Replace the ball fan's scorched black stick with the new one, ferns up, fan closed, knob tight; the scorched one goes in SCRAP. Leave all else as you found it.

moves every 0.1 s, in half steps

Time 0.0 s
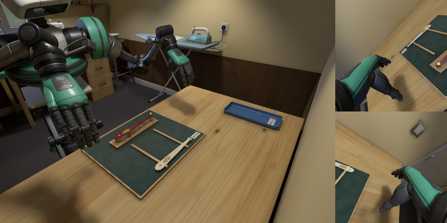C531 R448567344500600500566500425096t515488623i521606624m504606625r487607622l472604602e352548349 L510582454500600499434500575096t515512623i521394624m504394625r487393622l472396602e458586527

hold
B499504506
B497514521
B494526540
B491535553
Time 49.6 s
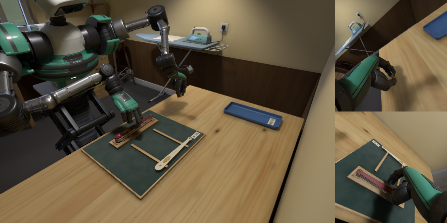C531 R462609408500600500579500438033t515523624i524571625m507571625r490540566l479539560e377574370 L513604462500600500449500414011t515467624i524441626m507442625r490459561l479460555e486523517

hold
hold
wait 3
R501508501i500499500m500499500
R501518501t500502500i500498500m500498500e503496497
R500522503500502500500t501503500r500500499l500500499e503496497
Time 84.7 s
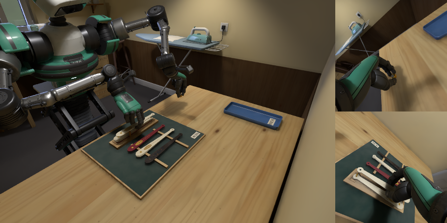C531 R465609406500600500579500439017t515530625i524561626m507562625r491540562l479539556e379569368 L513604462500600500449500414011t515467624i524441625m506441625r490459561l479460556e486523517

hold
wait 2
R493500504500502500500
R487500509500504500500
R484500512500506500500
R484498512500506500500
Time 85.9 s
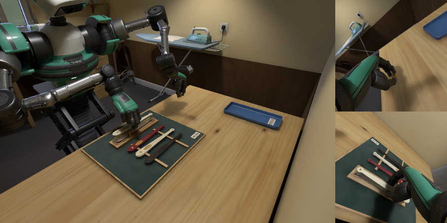C531 R462610409500600500577500436017t515530625i524561626m507562625r491540562l479539556e378570368 L513604462500600500449500414011t515467624i524441625m506441625r490459561l479460556e486523517

R499504499500502500500
hold
R499504501
R500502503
R501504501
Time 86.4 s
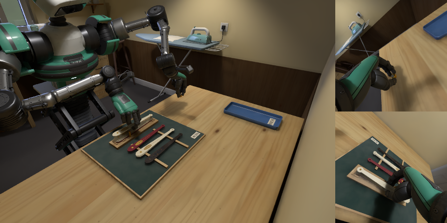C531 R462611409500600500576500435017t515530625i524561626m507562625r491540562l479539556e378570368 L513604462500600500449500414011t515467624i524441625m506441625r490459561l479460556e486523517

hold
R500502500
R497502500
R497504500
hold
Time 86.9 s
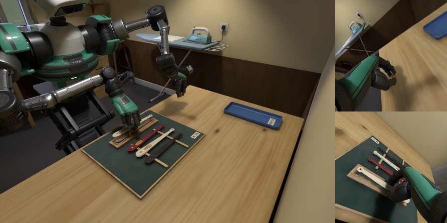C531 R461612409500600500576500435017t515530625i524561626m507562625r491540562l479539556e378571368 L513604462500600500449500414011t515467624i524441625m506441625r490459561l479460556e486523517

R500502500
R500506500
R500510500
R500510500
R500510500500500497500
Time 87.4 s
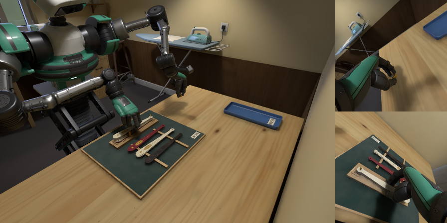C531 R462614409500600500576500435017t515530625i524561626m507562625r491540562l479539556e378571369 L513604462500600500449500414011t515467624i524441625m506441625r490459561l479460556e486523517

R501508499501498499500
R503506497501496499500
R503504497501494499500
R504504496501494499500
hold
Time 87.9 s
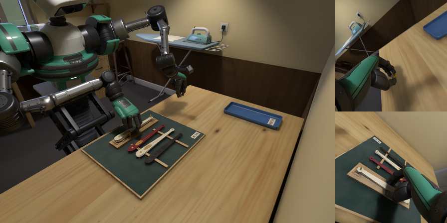C531 R463615408501600501578500438017t515530625i524561625m507562625r491540562l479539556e376571368 L513604462500600500449500414011t515467624i524441625m506441625r490459561l479460556e486523517

R500500497500498500500
hold
R500500500
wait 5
Rt500503500i500499500m500499500
Rt501500500i500499500m500499500
Rt500499500i500501500m500501500
Rt500498500i500502500m500502500
Rt500498500i500503500m500503500
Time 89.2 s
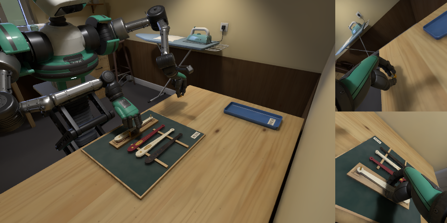C531 R463615408501600501579500438019t516528625i524562626m507563625r491540562l479539556e376571368 L513604462500600500449500414011t515467624i524441625m506441625r490459561l479460556e486523517

Rt500497500i500503500m500503500
Ri500505500m500504500r500500501l500500501
Rr500500502l500500502
Ri500502500
Rr500500502l500500502
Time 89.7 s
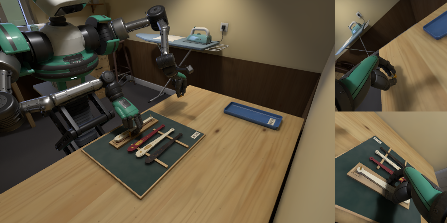C531 R463615408501600501579500438027t515526625i524568626m507568625r491540564l478539557e376571368 L513604462500600500449500414011t515467624i524441625m506441625r490459561l479460556e486523517

R500492500t500497500i500502500m500502500r500500502
R500476500l500500502
R512470492i500503500m500503500
R532476476
R556486458499502501500l501500500e524492508
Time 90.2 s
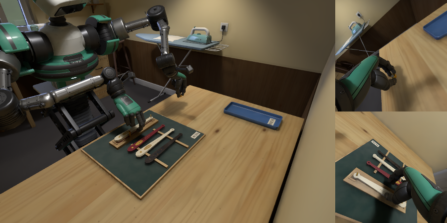C531 R467611405501600501579500438033t515523625i524571626m507571625r491540566l478539559e377569367 L513604462500600500449500414011t515467624i524441625m506441625r490459561l479460556e486523517

R577492442e533492516
R586498434499502501500
R584502435499502501500
R563510451
R535522473
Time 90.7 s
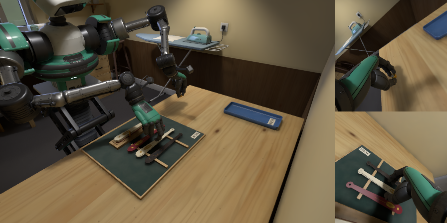C531 R485611391499600500578501437033t515523625i524571626m507571625r491540566l479539559e387566372 L514604462500600500449500414011t515467624i524441625m506441625r490459561l479460556e486523517

R513528491
hold
hold
hold
hold
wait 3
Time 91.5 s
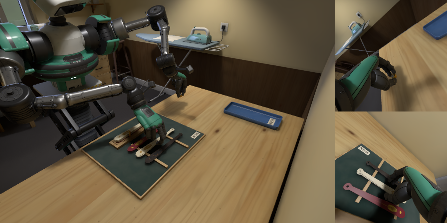C531 R486614391500600500578500437033t515523625i524571626m507571625r491540566l479539559e387567373 L513604462500600500449500414011t515467624i524441625m506441625r490459561l479460556e486523517

R500508500500502500500t500501500i500499500m500499500
R501516499500504500500t500502500i500498500m500498500
R501518499500504500500
R500512500
R499508501
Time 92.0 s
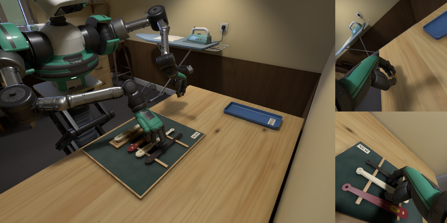C531 R486618390500600500576500435030t515525625i524569626m507570625r491540566l479539559e387568374 L513604462500600500449500414011t515467624i524441625m506441625r490459561l479460556e486523517

hold
R500500500
Rt500504500i500496500m500497500
Rt500506500i500494500m500495500
Rt500506500i500494500m500495500
Rt499506500i500494500m500495500
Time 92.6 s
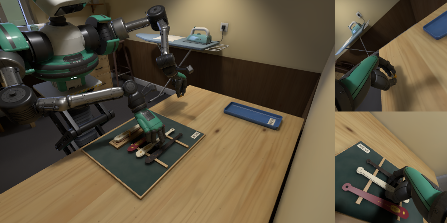C531 R486618390500600500576500435020t516530625i524564626m507565625r491540566l479539559e387569374 L513604462500600500449500414011t515467624i524441625m506441625r490459561l479460556e486523517

Rt499506500i500494500m500495500
Rt500501500i500498500m500497500
Rt501506498i499497499m499498499
Rr499500498l500500498
Rm500499499r499500497
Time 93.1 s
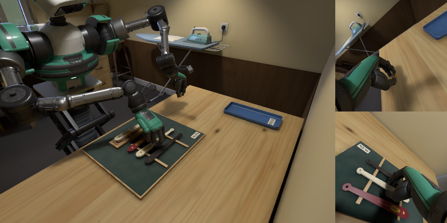C531 R486618390500600500576500435017t515531625i524562626m506563626r490540565l479539559e387569374 L513604462500600500449500414011t515467624i524441625m506441625r490459561l479460556e486523517

R500498500l500500498
R500494500
R500490500
R500484500
R500476500t500505499r500501499l500500499
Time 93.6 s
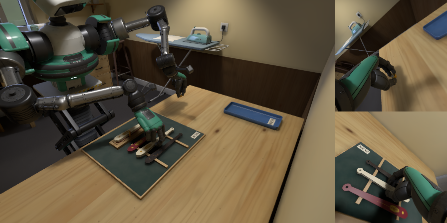C531 R486616390500600500576500435017t515531625i524562626m507564626r490540563l479539557e388568373 L513604462500600500449500414011t515467624i524441625m506441625r490459561l479460556e486523517

R499466501
R490462507
R478462514
R457474533500498500500
R438488548500496500500e470512484
